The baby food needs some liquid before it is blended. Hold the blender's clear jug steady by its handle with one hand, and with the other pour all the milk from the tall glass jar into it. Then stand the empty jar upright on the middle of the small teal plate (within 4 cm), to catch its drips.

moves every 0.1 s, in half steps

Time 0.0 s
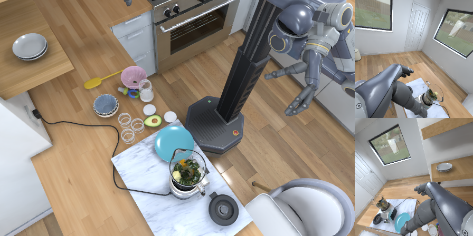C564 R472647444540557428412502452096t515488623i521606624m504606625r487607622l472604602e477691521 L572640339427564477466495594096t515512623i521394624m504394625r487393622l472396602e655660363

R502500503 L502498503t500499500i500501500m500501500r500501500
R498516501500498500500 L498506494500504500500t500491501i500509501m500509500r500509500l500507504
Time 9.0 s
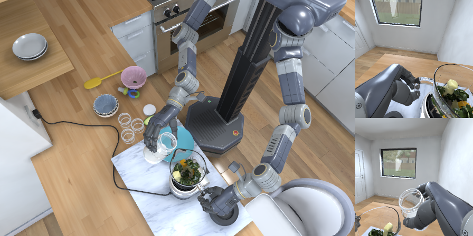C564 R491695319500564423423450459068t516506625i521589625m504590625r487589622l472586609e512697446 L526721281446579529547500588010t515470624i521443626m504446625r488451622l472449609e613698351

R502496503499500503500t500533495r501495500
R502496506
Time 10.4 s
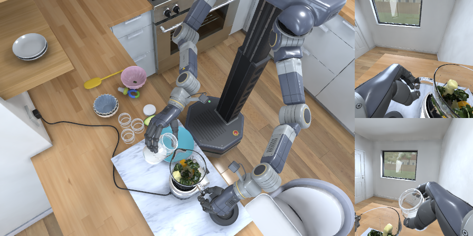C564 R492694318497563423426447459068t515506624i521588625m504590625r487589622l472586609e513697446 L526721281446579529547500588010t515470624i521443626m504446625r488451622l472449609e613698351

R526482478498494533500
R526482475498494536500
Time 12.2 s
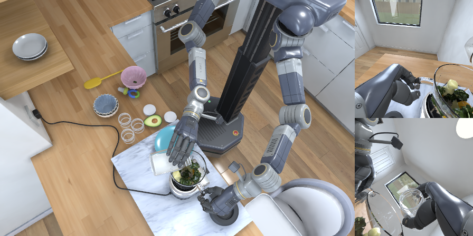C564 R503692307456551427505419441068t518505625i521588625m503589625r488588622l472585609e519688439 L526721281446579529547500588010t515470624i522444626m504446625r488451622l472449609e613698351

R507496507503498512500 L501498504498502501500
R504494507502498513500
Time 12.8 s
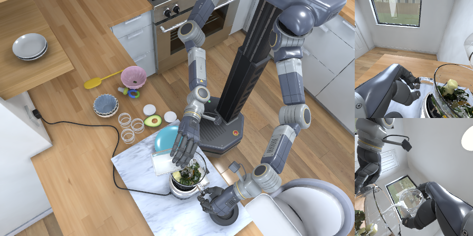C564 R504692307451547427518423438068t518505625i521588625m503589626r488588622l472585609e518687439 L526721281446579529548500588011t515470624i522444626m504446625r488451622l472449609e613698351

R510494508503496515500t498536494r500496500
R510492508503496515500
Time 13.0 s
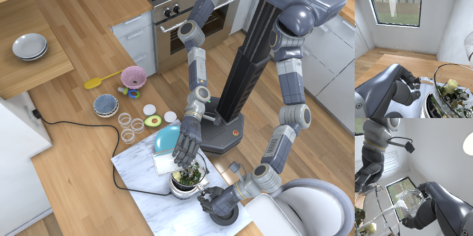C564 R505692307450546427522425438068t518505625i521588625m503589626r487588622l472585609e518687440 L526721281446579529548500588010t515470624i522444626m504447624r488451622l472449609e613698351

R508492509503498515500
R508492509502498518500
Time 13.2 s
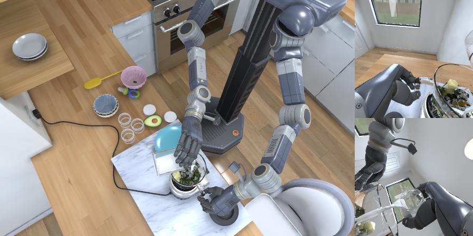C564 R506691307447543427528428437068t518506625i521588625m503589626r487588622l472585609e518687440 L526721281446579529548500588010t515471624i522444626m504447624r488451622l472449609e613698351

R508494509502496518500
R508494509503496515500
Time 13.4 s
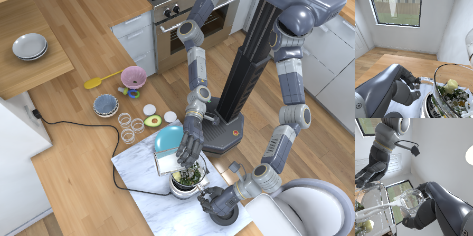C564 R506691307446541427534430437068t518506625i521588625m503589626r487588622l472585609e517687440 L526721281446579529548500588010t515470624i522444626m504447624r488451622l472449609e613698351

R508492509503496515500
R508492509502496518500
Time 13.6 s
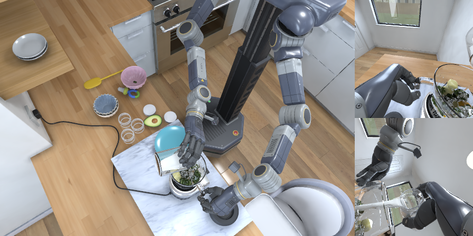C564 R507691307445538426538433436068t518506625i521588625m503589626r487588622l472585609e517687440 L526721281446579529548500588010t515470624i522444626m504447624r488451622l472449609e613698351

R510492508501498519500
R510492508501498519500
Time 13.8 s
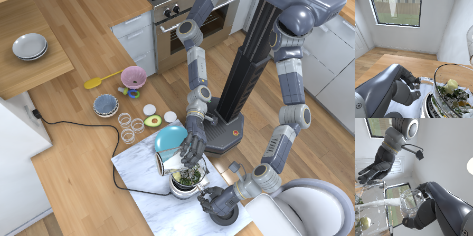C564 R508690307442535426544436436068t518506625i521588625m503589626r487588622l472585609e516687440 L526721281446579529548500588010t515470624i522444626m504447624r488451622l472449609e613698351

R511492509501496519500e494490499
R512492511502496521500
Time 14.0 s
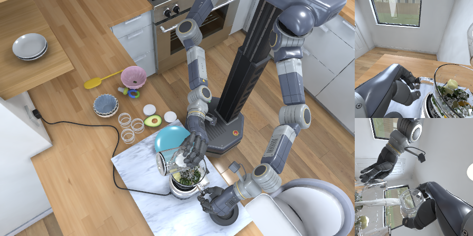C564 R509690307441531425549440437068t518506625i521588625m503589626r487588622l472585609e516686440 L526721281446579529548500588010t515470624i522444626m504447624r488451622l472449609e613698351

R512492511502496521500
R512494511502496521500
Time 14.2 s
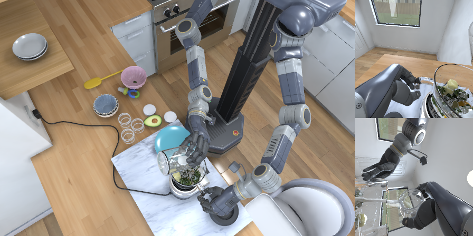C564 R510689307440527425555445437068t518506625i521588625m503589626r487588622l472585609e515685441 L526721281446579529548500588010t515470624i522444626m504447624r488451622l472449609e613698351

R512494511500496522500 Lt501490498
R512494511499496520500
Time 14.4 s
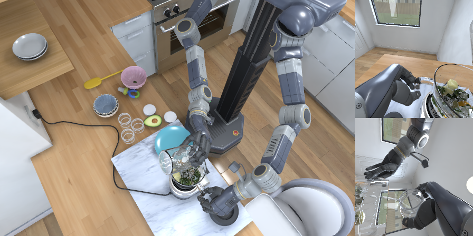C564 R511689308439522424560449438068t518506625i521588625m503589626r487588622l472585609e514685441 L526721281446579529548500588010t515470625i522444626m504447624r488451622l472449609e613698351

R510494510499498520500
R510494510499498520500 Li498510496
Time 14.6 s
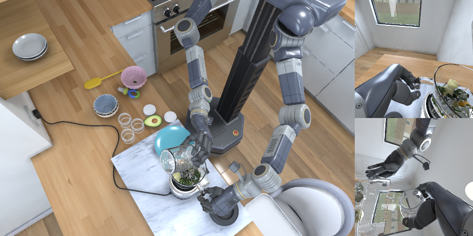C564 R512689308438518423564454438068t518506625i521588625m503589626r487588622l472585609e513685441 L526721281446579529548500588010t515470625i522444626m504447624r488451622l472449609e613698351

R511494509498498518500 Lt501489497
R512496511497498517500 Lt501487497i499511496m500501500
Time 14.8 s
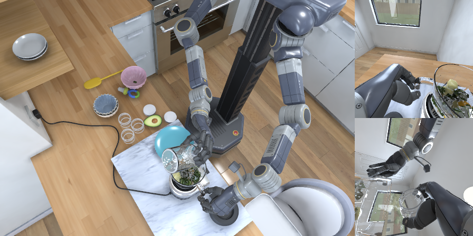C564 R513688308438513423567458439068t518506625i521588625m503589626r487588622l472585609e513685441 L526721281446579529548500588010t515470625i521444626m504447624r488451622l472449609e613698351

R511496512498498518500
R510496510498498518500
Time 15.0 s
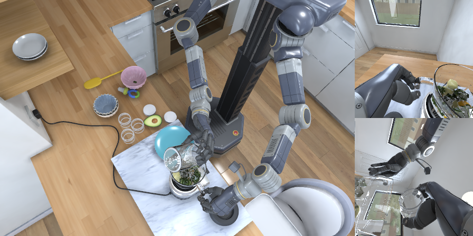C564 R513688309438508422571462440068t518506625i521588625m503589626r487588622l472585609e512686442 L526721281446579529548500588010t515470625i522444626m504447625r488451622l472449609e613698351

R510494510498498518500 Lm500502499
R510494510498498516500
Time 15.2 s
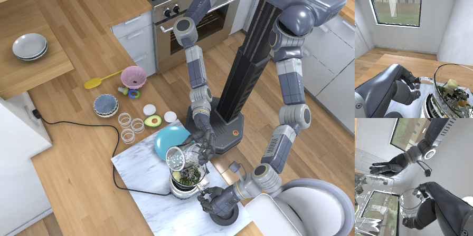C564 R514688309438505422573465441068t518506625i521588625m503589626r487588622l472585609e512685442 L526721281446579529548500588010t515470625i522444626m504447625r488451622l472449609e613698351

R506496508498498508500
hold
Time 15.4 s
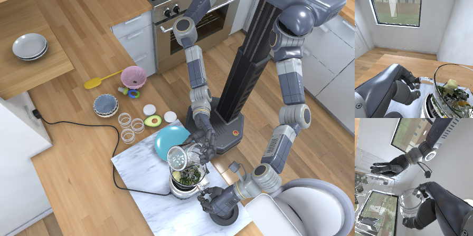C564 R515688309439502421574468441068t518506625i521588625m503589626r487588622l472585609e512685442 L526721281446579529548500588010t515470625i522444626m504447625r488451622l472449609e613698351

R500496507498500501500
hold
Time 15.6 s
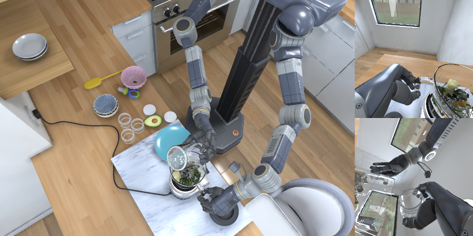C564 R515688309439501421575468442068t518506625i521588625m503589626r487588622l472585609e512685442 L526721281446579529548500588010t515470625i522444626m504447625r488451622l472449609e613698351

hold
hold
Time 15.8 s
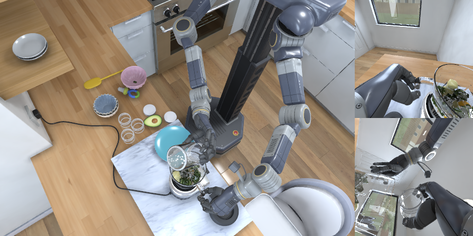C564 R515688309439501421575468442068t518506625i521588625m503589626r487588622l472585609e511685442 L526721281446579529548500588010t515470625i522444626m504447625r488451622l472449609e613698351

hold
hold
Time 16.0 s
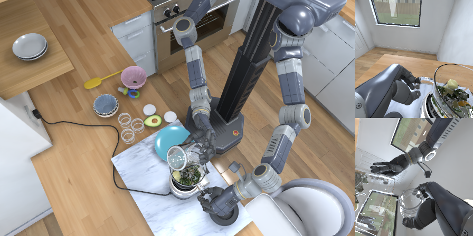C564 R515688309439501421575468442068t518506625i521588625m503589626r487588622l472585609e511685442 L526721281446579529548500588010t515470625i522444626m504447625r488451622l472449609e613698351

Rt499535494
hold
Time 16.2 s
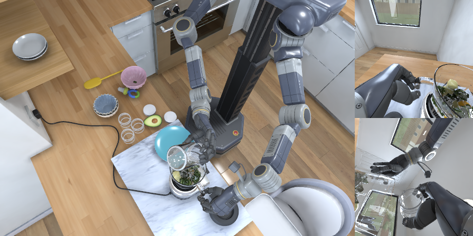C564 R515688309439501421575468442068t518506624i521588625m503589626r487588622l472585609e511685442 L526721281446579529548500588010t515470625i522444626m504447625r488451622l472449609e613698351

hold
hold
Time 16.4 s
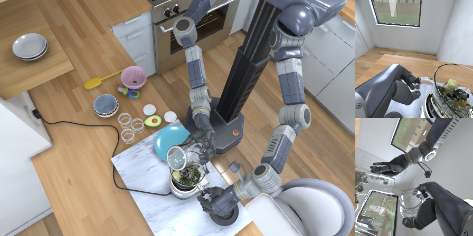C564 R515688309439501421575468442068t519506624i521588625m503589626r487588622l472585609e511685442 L526721281446579529548500588010t515470625i522444626m504447625r488451622l472449609e613698351

hold
hold
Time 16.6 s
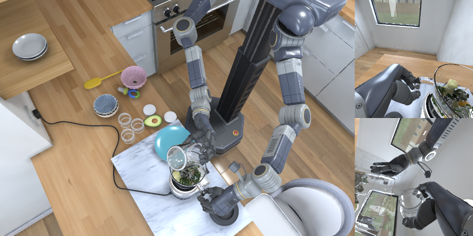C564 R515688309439501421575468442068t519506624i521588625m503589626r487588622l472585609e511685442 L526721281446579529548500588010t515470625i522444626m504447625r488451622l472449609e613698351

hold
hold
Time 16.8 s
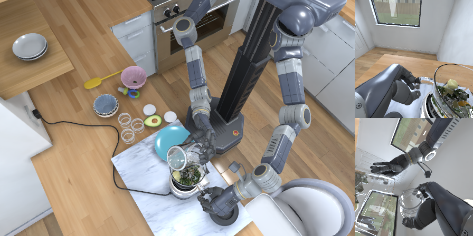C564 R515688309439501421575468442068t519506624i521588625m503589626r487588622l472585609e511685442 L526721281446579529548500588010t515470625i522444626m504447625r488451622l472449609e613698351

Li498512495
hold
